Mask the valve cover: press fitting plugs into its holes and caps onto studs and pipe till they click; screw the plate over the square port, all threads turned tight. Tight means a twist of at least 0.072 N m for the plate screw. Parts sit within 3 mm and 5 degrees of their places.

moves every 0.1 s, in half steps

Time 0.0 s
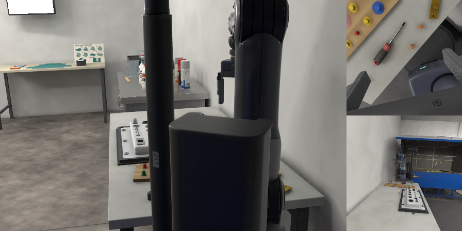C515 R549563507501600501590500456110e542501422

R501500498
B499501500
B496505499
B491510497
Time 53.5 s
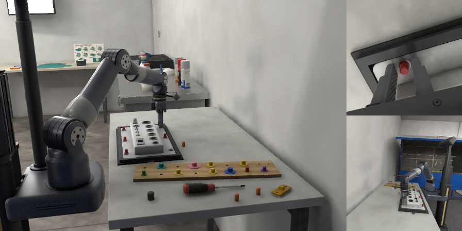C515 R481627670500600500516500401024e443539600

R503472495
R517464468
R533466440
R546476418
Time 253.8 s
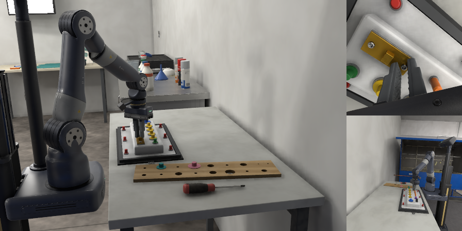C515 R463618600500600500411501546013e421503552

R499498497502492501500
R500500500502454501500
R501500498500412500500
R501500498500392500500
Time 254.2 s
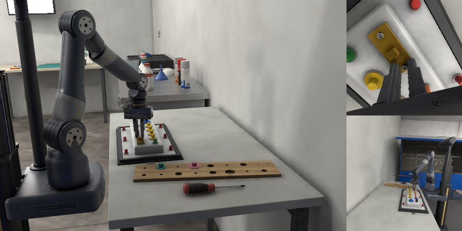C515 R463618600500600500400500504013e421503552

R499498497500390500500
R499498497502388501500
R498498499502388501500
R500500500500388500500
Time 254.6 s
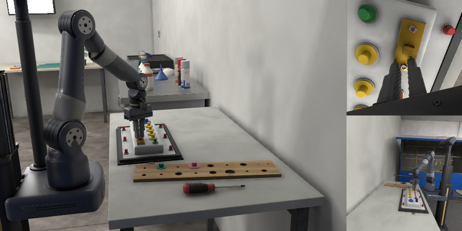C515 R463618600500600500430500429013e421503552

R501500498500388500500
R501500498500390500500
R499498497500390500500
R499498497500390500500
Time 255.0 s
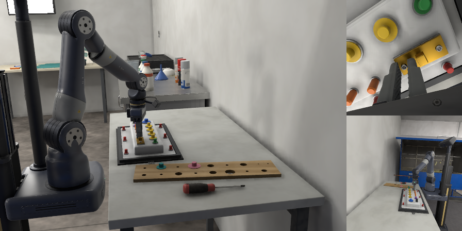C515 R463618600501600500494500400013e421503552

R501500498501388503500
R501500498501388503500
R500500500500390500500
R498498499501390498500
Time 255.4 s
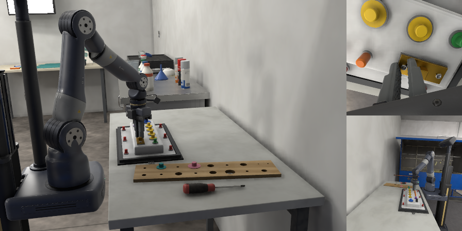C515 R463618600501600500577500436013e421503552

R499498497500388500500
R499498497500388500500
R501500498500390500500
R501500498500390500500
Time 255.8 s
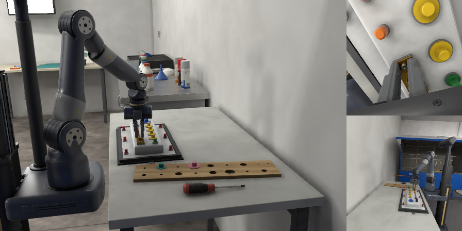C515 R463618600501600500599499513013e421503552

R501500498500388500500
R498500499500388500500
R498498499499388502500
R501498498499388502500
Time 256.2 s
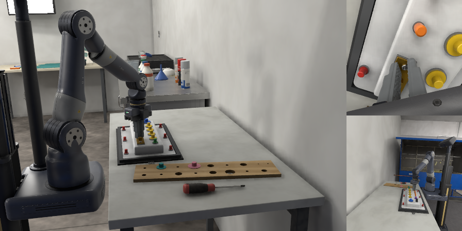C515 R463618600500600500557500582013e421503552

R501500498502390501500
R501500498502388501500
R499498497500390500500
R499498497500390500500
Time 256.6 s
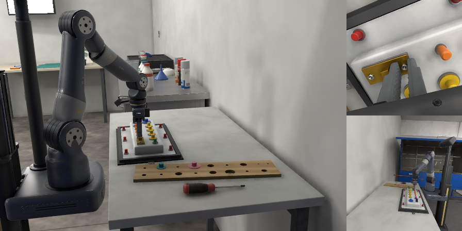C515 R463618600501600500478500598013e421503552

R498500499502396501500
R501500498502436501500
R501500498500476500500
hold
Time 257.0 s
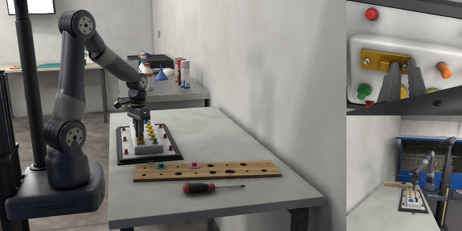C515 R463618600500600500442500582013e421503552

hold
hold
R501498498500500500487
hold
hold
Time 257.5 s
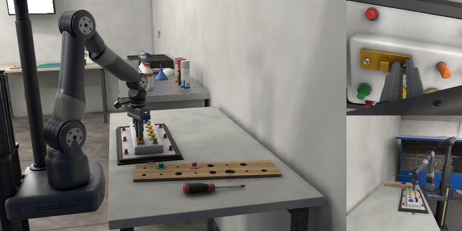C515 R463618600500600500442500582008e421503552

R499498497
R499498497500508500500
R499498497500546500500
R499498497500588500500
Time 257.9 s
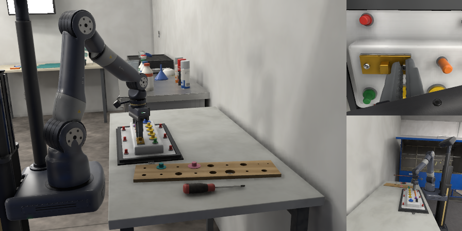C515 R463618600500600500463500593008e421503552

R499498497500606500500
R499498497500608500500
R499498497500612500500
R499498497498612499500
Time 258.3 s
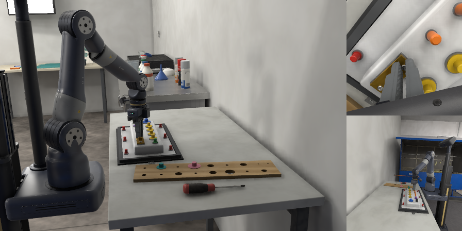C515 R463618600500600501542499591008e421503552

R499498497498612499500
R499498497500608500500
R499498497500582500500
R499498497500554500500
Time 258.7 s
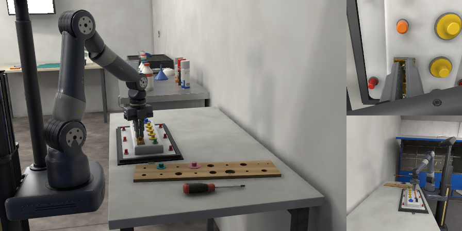C515 R463618600501600500590499544008e421503552

R499498497500538500500
R499498497500536500500
R499498497500536500500
R499498497500542500500
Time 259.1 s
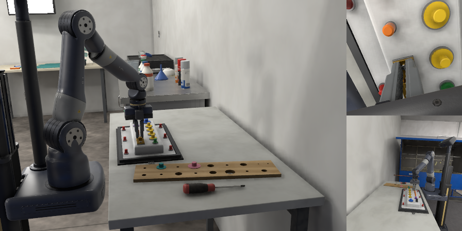C515 R463618600501600500598499521008e421503552

R499498497500568500500
R499498497500594500500
R499498497500606500500
R499498497500610500500
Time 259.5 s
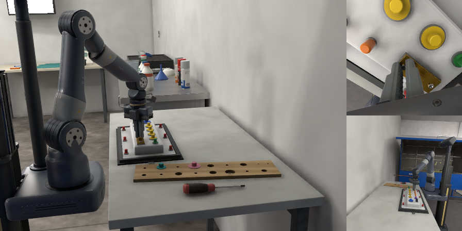C515 R463618600501600500591499459008e421503552

R499498497500612500500
R499498497500606500500
R499498497500582500500
R499498497500552500500
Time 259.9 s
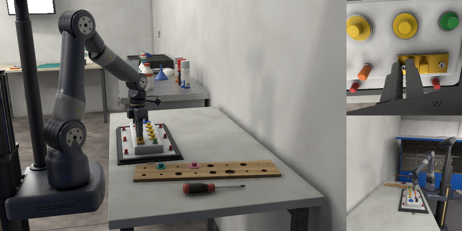C515 R463618600501600500536500407008e421503552

R499498497500538500500
R499498497500536500500
R499498497500538500500
R499496497500542500500
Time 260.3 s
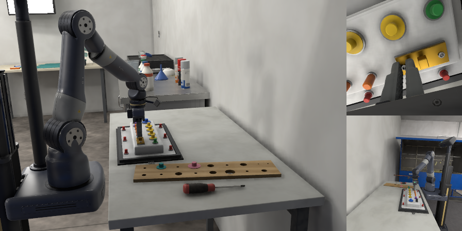C515 R463618600501600500512500401008e421503552

R499496497500566500500
R499496497500594500500
R499496497500608500500
R499496497500612500500
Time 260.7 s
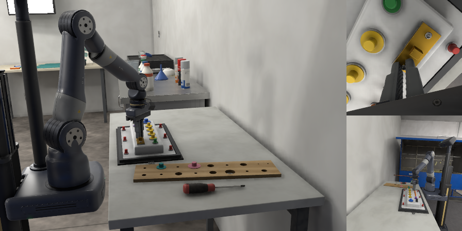C515 R463618600501600500443501418008e421503552

R499496497500612500500
R499496497500606500500
R499496497500580500500
R499496497500554500500
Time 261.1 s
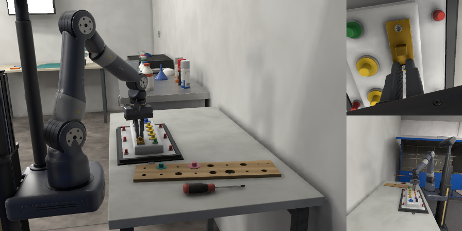C515 R463618600501600500405501468008e421503552

R499496497500540500500
R499496497500536500500
R499496497500536500500
R499496497500540500500
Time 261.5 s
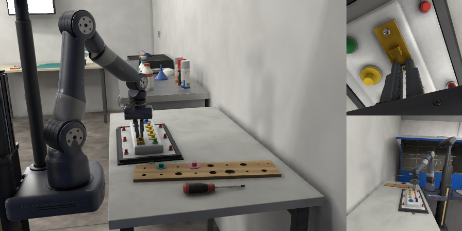C515 R463618600500600500400500500008e421503552

R499496497500566500500
R499496497500588500500
R499496497500562500500
R499496497500522500500
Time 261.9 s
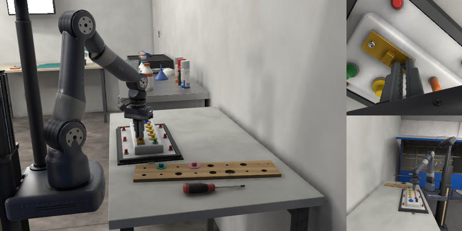C515 R463618600500600501411500545008e421503552

hold
hold
R499496497500500500510
R499496497500500500505
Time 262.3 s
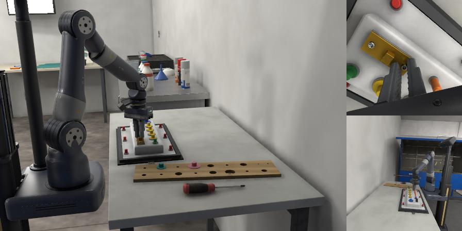C515 R463618600500600500411500545016e421503552

hold
hold
R500500500500492500500
R500500500500454500500
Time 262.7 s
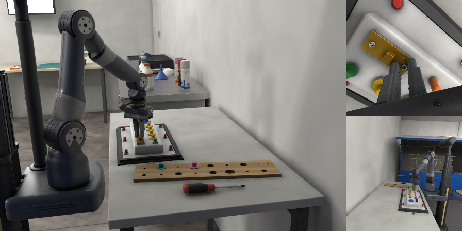C515 R463618600500600500408500539013e421503552

R501500498500414500500
R499500497500394500500
R499498497500388500500
R501498498500390500500
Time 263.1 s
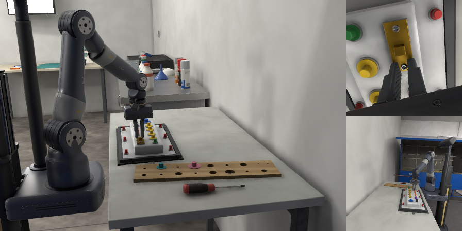C515 R463617600501600500407501463013e421503552

R501498498500390500500
R500500500502390501500
R498500499502388501500
R499500497500388500500
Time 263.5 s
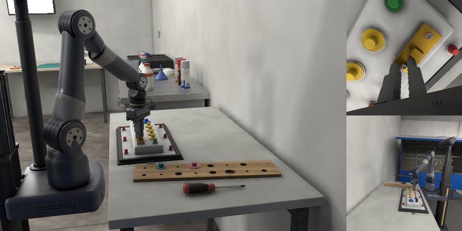C515 R463618600501600501464501407013e421503552

R499498497500390500500
R501498498500390500500
R501500498500388500500
R501500498500388500500
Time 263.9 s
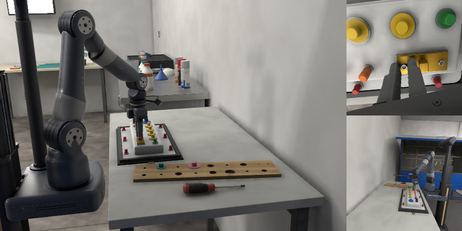C515 R463618600501600500535500406013e421503552

R499500497499390502500
R498498499499390502500
R500498500500390500500
R501498498502388501500
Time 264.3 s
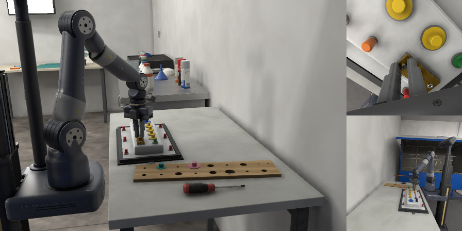C515 R463617600501600500596499472013e421503552

R501500498502388501500
R501500498500390500500
R499500497500390500500
R498498499500390500500
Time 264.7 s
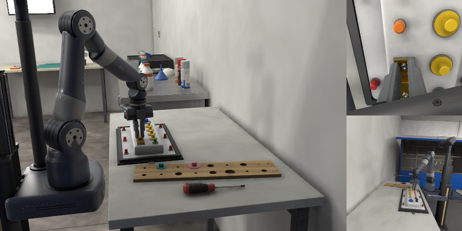C515 R463618600500600500586500552013e421503552

R499498497500388500500
R501498498502388501500
R501500498502388501500
R500500500500390500500
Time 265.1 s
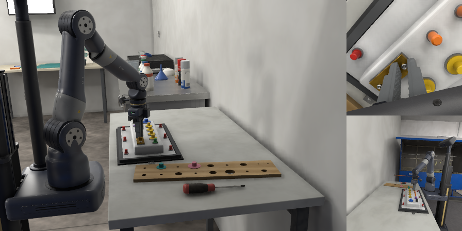C515 R463618600500600500520500598013e421503552

R498500499500390500500
R499498497502388501500
R501498498502396501500
R501500498500436500500
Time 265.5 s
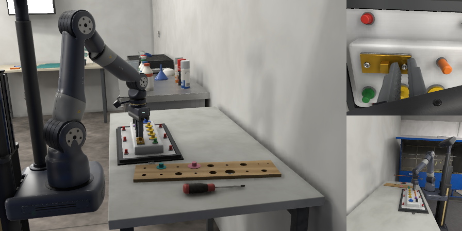C515 R463617600500600500447500585013e421503552

R501500498500474500500
hold
hold
hold
R498500499500502500487
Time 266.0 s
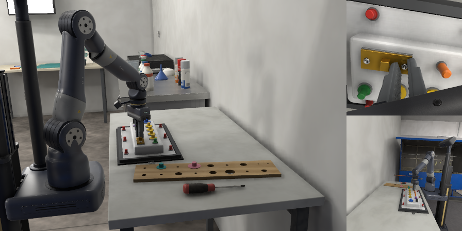C515 R463618600500600500443500582013e421503552

hold
hold
hold
R501500498500508500500
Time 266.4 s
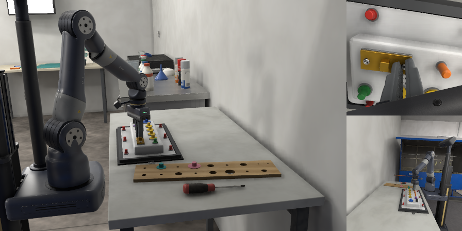C515 R463618600500600500443500583007e421503552

R501500498500546500500
R501500498501586498500
R501500498501606498500
R501500498500610500500
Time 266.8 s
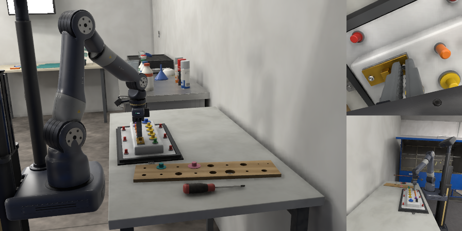C515 R463618600501600500492500600007e421503552

R499500497500612500500
R499500497498606499500
R499500497500578500500
R499500497500552500500
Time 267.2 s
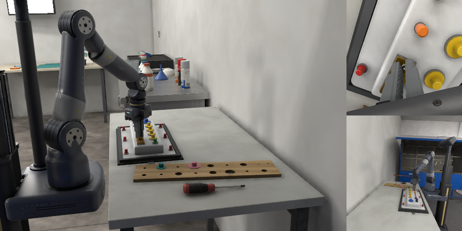C515 R463618600501600500561499579007e421503552

R499500497500540500500
R499500497500538500500
R499500497499536502500
R499500497499540502500
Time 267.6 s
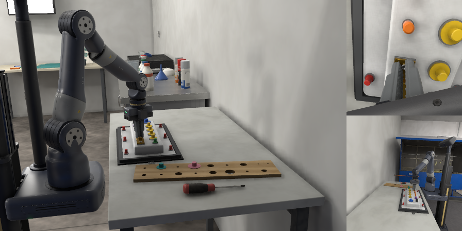C515 R463618600500600500583500555007e421503552

R499500497500568500500
R499500497500596500500
R499500497500606500500
R499500497500610500500
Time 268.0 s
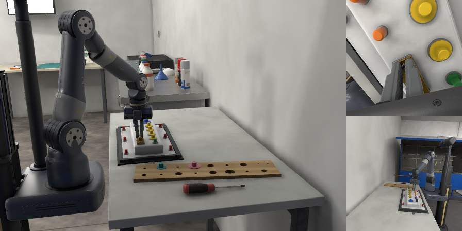C515 R463618600501600501599499489007e421503552

R499500497500610500500
R499498497498612499500
R499498497499612502500
R499498497500610500500
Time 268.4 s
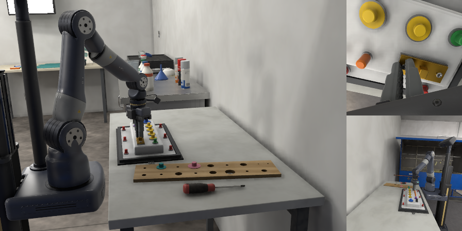C515 R463618600501600500558500419007e421503552

R499498497500612500500
R499498497500610500500
R499498497500612500500
R499498497500610500500
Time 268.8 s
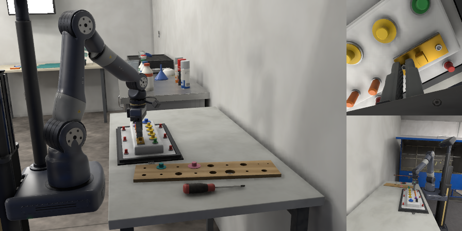C515 R463618600501600500480500402007e421503552

R499498497500612500500
R499498497500612500500
R499498497500610500500
R499498497500606500500
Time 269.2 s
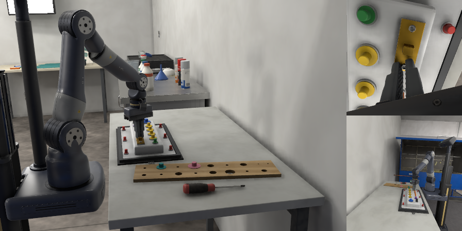C515 R463618600501600500420501440007e421503552

R499498497500580500500
R499498497500554500500
R499498497500540500500
R499498497500536500500
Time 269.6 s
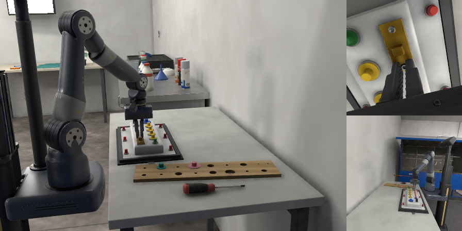C515 R463618600501600500401501486007e421503552

R499498497500536500500
R499498497500542500500
R499498497500568500500
R499498497500586500500
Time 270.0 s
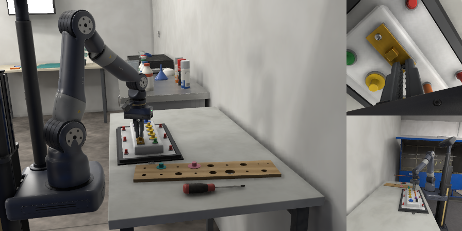C515 R463618600501600501404500528007e421503552

R499498497500562500500
hold
hold
hold
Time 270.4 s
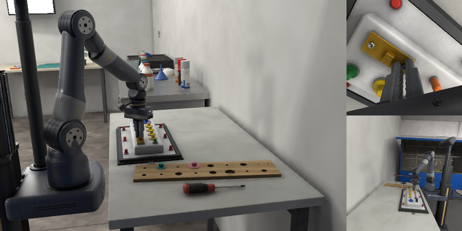C515 R463618600501600501411500546007e421503552

R499498497500500500510
R499498497499500502505
hold
hold
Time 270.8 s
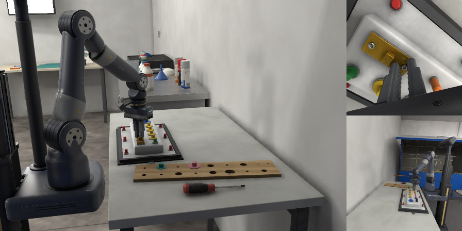C515 R463618600500600500411500545012e421503552

R500500500501476498500
R500500500501432498500
R501498498500400500500
R501498498500390500500
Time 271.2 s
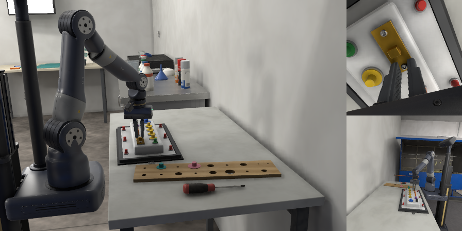C515 R463618600501600500400501494012e421503552

R501500498500390500500
R498500499500388500500
R498498499500388500500
R499498497500388500500
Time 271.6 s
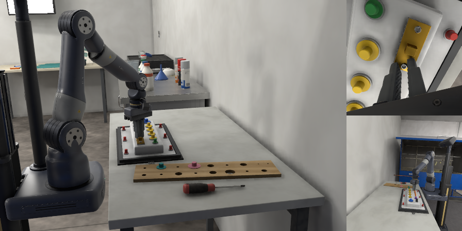C515 R463618600501600500437501422012e421503552

R501500498499390502500
R501500498499390502500
R501500498502390501500
R499498497502388501500
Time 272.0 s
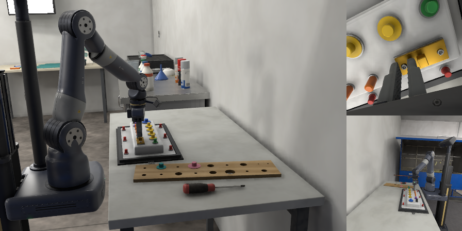C515 R463618600501600500514500401012e421503552

R499498497500388500500
R500498500500388500500
R500500500500390500500
R501500498500388500500
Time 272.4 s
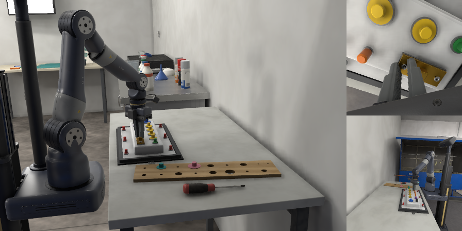C515 R463618600501600500583499444012e421503552

R499500497500390500500
R499498497500390500500
R499498497500388500500
R501500498500390500500
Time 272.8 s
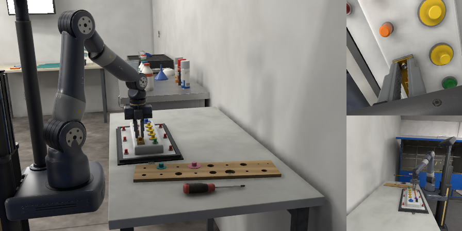C515 R463618600501600500597499524012e421503552

R501500498499390502500
R500500500499390502500
R498498499502388501500
R499498497502390501500
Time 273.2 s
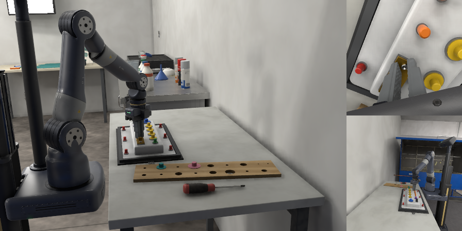C515 R463618600500600500549500587012e421503552

R501500498500388500500
R501500498500390500500
R501498498502390501500
R499498497502390501500
